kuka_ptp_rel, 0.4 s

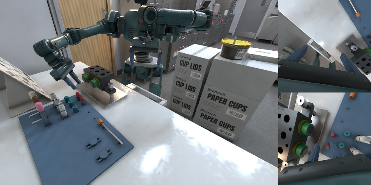R joints 80 33 -72 52 -80 99 -69, 571 -235 118, -18 37 -91, 98 3 -19, 34. L joints 108 25 -95 80 -75 95 -125, 515 110 234, 0 0 -100, 0 -100 0, 110. Torso joints 410. Base. Camera 1113 209 498, -81 -17 -56, -21 98 2

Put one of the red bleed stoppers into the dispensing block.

R: PTP_REL {A1 -0.88, A2 -2.28, A3 -0.57, A4 -0.67, A5 -3.93, A6 -6.38, A7 -10.26}
R: GRIP(30.9)
